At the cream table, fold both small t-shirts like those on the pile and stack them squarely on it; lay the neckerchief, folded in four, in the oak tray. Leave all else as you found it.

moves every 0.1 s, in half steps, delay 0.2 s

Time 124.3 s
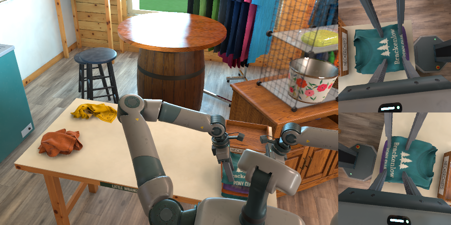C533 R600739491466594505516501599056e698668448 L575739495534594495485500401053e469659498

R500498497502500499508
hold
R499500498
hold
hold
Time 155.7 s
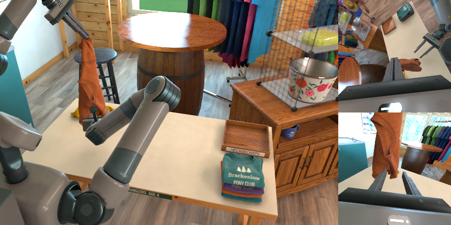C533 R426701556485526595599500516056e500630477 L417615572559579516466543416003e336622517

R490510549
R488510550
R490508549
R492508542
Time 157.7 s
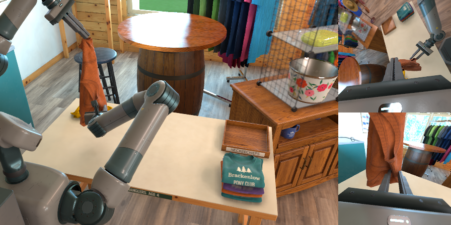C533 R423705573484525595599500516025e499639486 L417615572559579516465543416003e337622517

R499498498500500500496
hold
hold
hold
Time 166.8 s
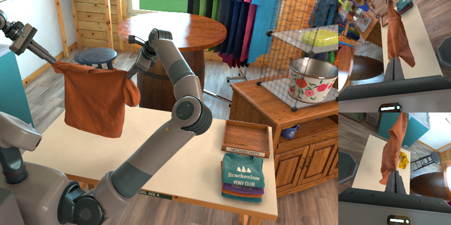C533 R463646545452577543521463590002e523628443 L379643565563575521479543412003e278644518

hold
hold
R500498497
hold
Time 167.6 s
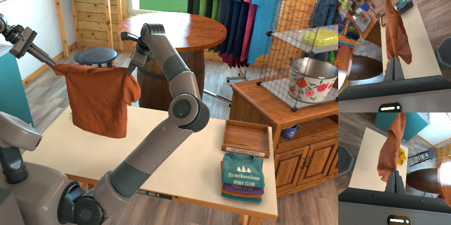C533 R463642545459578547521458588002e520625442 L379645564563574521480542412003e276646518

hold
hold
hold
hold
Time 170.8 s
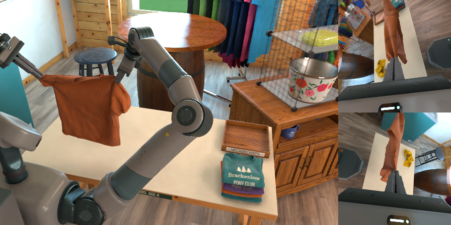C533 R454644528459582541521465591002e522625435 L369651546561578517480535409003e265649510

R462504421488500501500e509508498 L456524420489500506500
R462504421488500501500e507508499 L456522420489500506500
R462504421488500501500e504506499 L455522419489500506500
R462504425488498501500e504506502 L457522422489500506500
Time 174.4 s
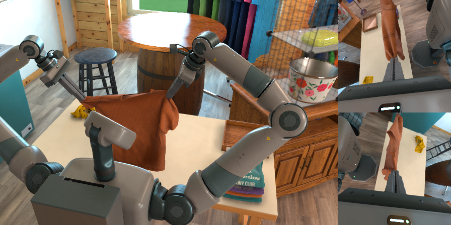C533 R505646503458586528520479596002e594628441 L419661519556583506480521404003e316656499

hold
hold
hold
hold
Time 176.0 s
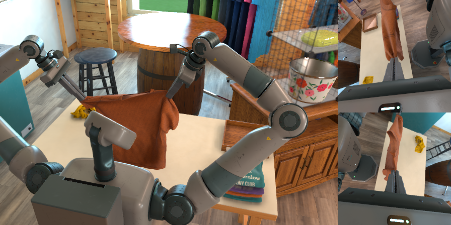C533 R505646503458586528520479596002e594628441 L419661519556583507480521404003e316656500

hold
hold
hold
hold
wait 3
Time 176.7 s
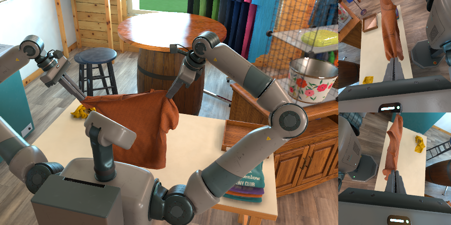C533 R505646503458586528520479596002e594628441 L419661519556583507480521404003e316656500

hold
R499502483 L498502484
R500504467 L497504470501500502500
R500510444500502500500e517516487 L496510450
R500516429e522522483 L497516437501500504500
R502524428499502498500e524524482 L498524436
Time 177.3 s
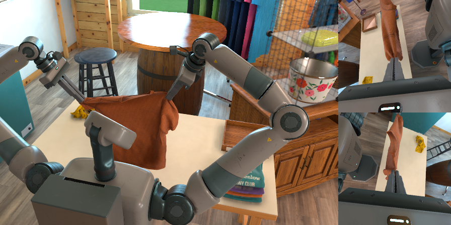C533 R505646500458586528520479596002e594628440 L419661516555583507480521404003e316657499

R504530436499502498500e523524484 L499530443499502506500
R508534451e525528496 L501534456
R509540465499502498500e524532499 L504540469500502503500
R512548476502500499500e525532493 L508548478501502502500
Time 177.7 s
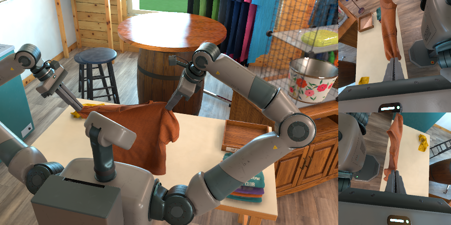C533 R505651489459587529522479595002e598632436 L419666506554584507479521405003e314657496

R514556482 L511558481
R513564485 L511566484503500500500
R513570485502500499500 L512572486
R513574487502500499500 L511574489
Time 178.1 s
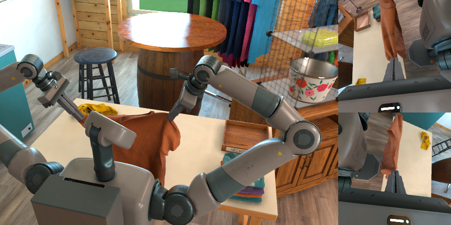C533 R507660485460587530522478595002e603638435 L420675502553585507478522405003e312660495

R513572490 L514572492502500499500
R515566496e525538486 L514566495e492522499
R515560503498500501500 L515560503498500501500e497512502
R523552523494500502500 L519552521494500502500e508510519
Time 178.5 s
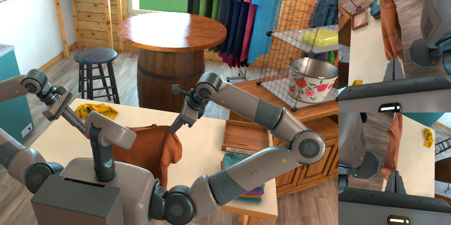C533 R509673483460587530522477595002e608645433 L422688501553584509478523405003e309665494

R527548545491500502500 L523548543490500503500e516508533
R532544571488500501500 L530544565490500503500e526504546
R535544587488500501500 L532542581488500504500e530502552
R534542593487500503500 L531542585490498503500e533504553
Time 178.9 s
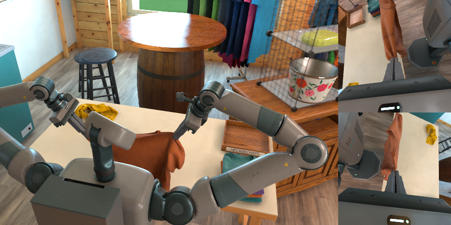C533 R513682488459587527522480596002e611651433 L426697505553585505478519404002e310667497

R531544592490500503500 L528542585490498503500e532508551
R527546588490502503500 L521546580490498503500e531512547
R522548581491502502500 L518548575490500503500e529514544
R519552577491502502500 L515552572490500503500
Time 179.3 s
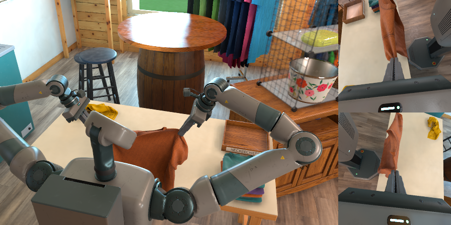C533 R519691505458588520522489597002e612656442 L431705520551586499478512403002e315668506

R516552573491500502500 L515554569490500503500
R516556573490500503500 L514556567490498503500
R517554568490500503500 L513554563490498503500
R512538549 L509538544
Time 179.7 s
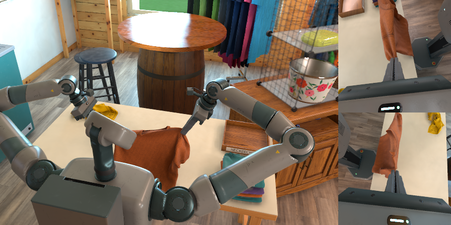C533 R522700519456589514522496597002e611660450 L434714532550586492477504403002e320671513

L504520522
hold
hold
hold
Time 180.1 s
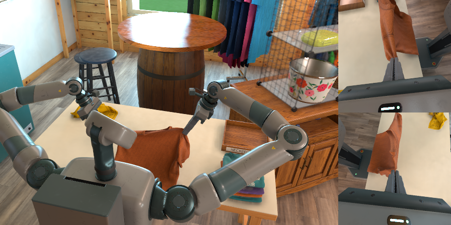C533 R524707527455589510522500598002e610663458 L436720539549586489478500403003e324674518

hold
hold
R507518522496500501500e492500519 L505518519497500502500
R511538547493500501500 L509536541492500503500
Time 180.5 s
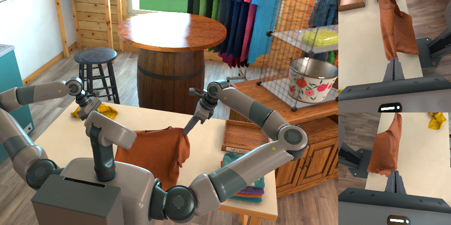C533 R524706527455589511522499598002e610663457 L436720539549586489478500402003e324674518

R516554566488500501500 L513550559490500503500
R517558571488500501500 L513550563490500503500e534516537
R516554566491500502500 L510546558491500502500e534514534
R513550563494502502500 L509542554494500502500
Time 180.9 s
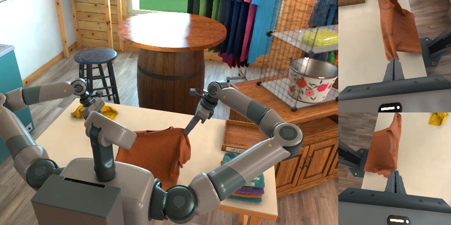C533 R526713535455589506522505597002e608664463 L438726547548586485478495403003e327676522

R512550564496502501500 L507542555494500502500
R510550565496502501500 L507542555
R507552565496500501500 L504542555494498502500
R506550564496500501500 L502538554
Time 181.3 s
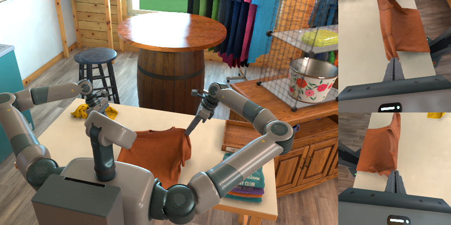C533 R528723547454589502522510597002e605669472 L439734557547586480477490403003e333679528

R502548562496500501500 L500536553494498502500
R502546562496500501500e463522557 L498534552
R501546563496502501500 L498534552495500504500
R502544562496502501500 L496532551495500504500
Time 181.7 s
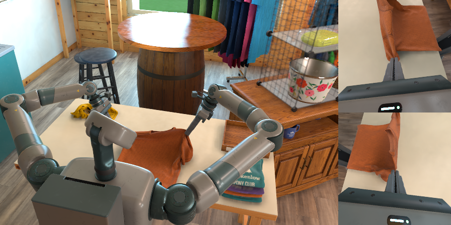C533 R529732558453588498522513597002e600674482 L440741567547586478478487403003e338683532

R502542562 L499528551494500502500e542512528
R504542560497500500500 L499526551494500502500
R501538560 L498524550491500502500
R501538560502500499500 L497522548490500503500
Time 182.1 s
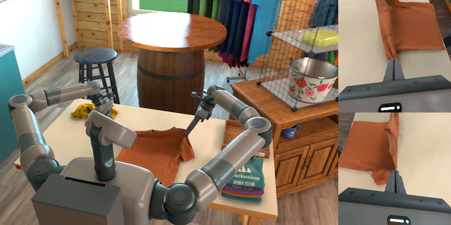C533 R529740570452588496522517596002e593678491 L440747576546585474478483404003e344686537

R498536560 L495520549488500504500
R500532558 L497518548488500504500
R498528557504502499500 L495514549
R498524557506502498500 L495514549495500504500
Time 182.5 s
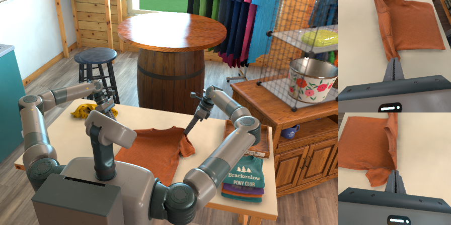C533 R529747581452588495522517596002e585683500 L439751585545584468478476405002e352689542

R498522557510500497500 L496510551503500500500
R498518557513500497500 L498510552507500499500
R499518554515500496500 L496508554513500497500
R498514552515502496500 L498506552514500499500
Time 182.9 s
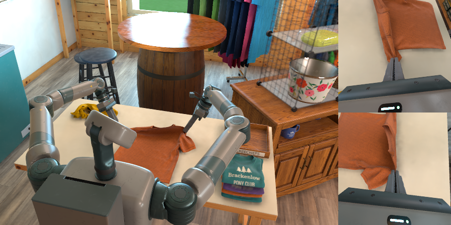C533 R529752591453588498522513597002e577687507 L439754595544583466478474406002e361691546

R499510544512500496500 L497504545514500499500
R497506532510500497500 L499502534
R501502517 L498500520
L501500507503498500500
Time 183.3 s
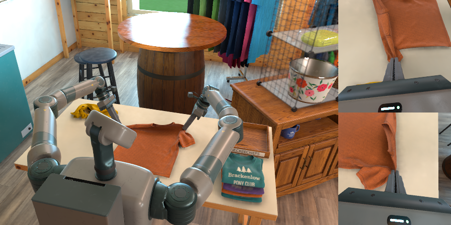C533 R528754600455589505522506597002e571690511 L438755604545585473478481404003e365693548

L500500500
hold
R500498497
hold
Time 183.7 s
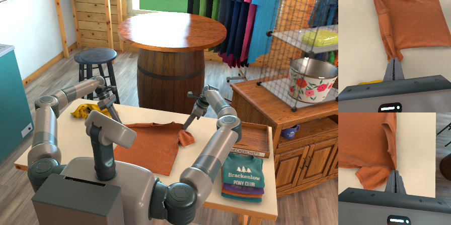C533 R528755602455589507522504597002e569691512 L438755606545585474478483404003e366693548

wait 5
R499498496 L499498496 B501500500
R498498491 L498498491 B503500500
R499498486 L496498485 B506500500
R497498480 L496500478 B509500500
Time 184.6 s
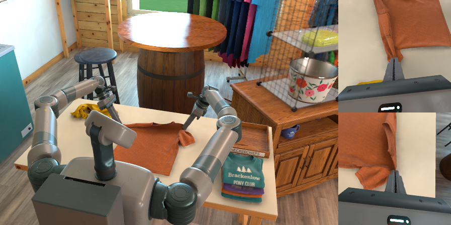C533 R528755602455589507522504597002e570691512 L438755606545585474478483404003e366693548

R496498472 L495498474e484492495 B511500500
R494498469e525490480 L494498469 B513500500
R493498465 L491498466 B514500500
R493496462 L492498463 B515500500
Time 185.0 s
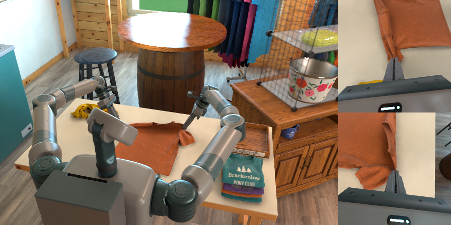C533 R528755602455589507522503597002e574690513 L438756606545585474479483404003e363692550

R493496462 L492500463 B515500500
R495498464 L493498465 B515500501
R493498468 L493498468 B513500501
R494498472 L494498472 B511500500
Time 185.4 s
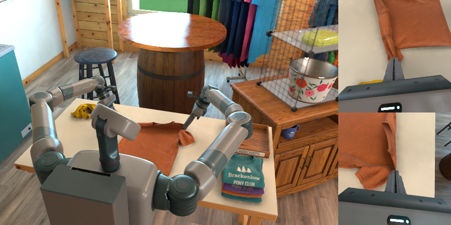C533 R528755603455589507522503597002e581687515 L438755606545585475479483404003e358691553

R494496476 L494498476 B508500500
R498496481 L497498482 B506500500
L497498490
hold
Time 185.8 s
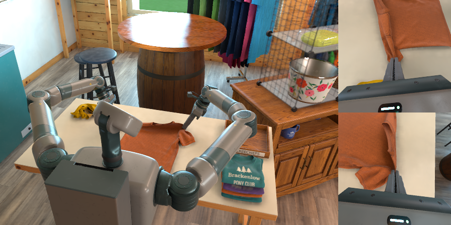C533 R528755603455589507522503597002e586686517 L438755606545585475479483404003e355691556

hold
hold
hold
hold
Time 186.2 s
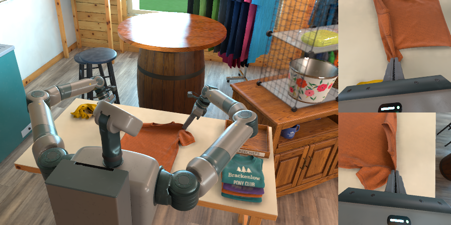C533 R528755602455589507522503597002e587686517 L438755606546585475479483404003e354691556

hold
R500496500496500501500 L498496504494500502500
R499496506491500502500 L494494512487500503500
R500496513482500503500 L491494525476500506500
R501498517478502504500 L487494533471502508500
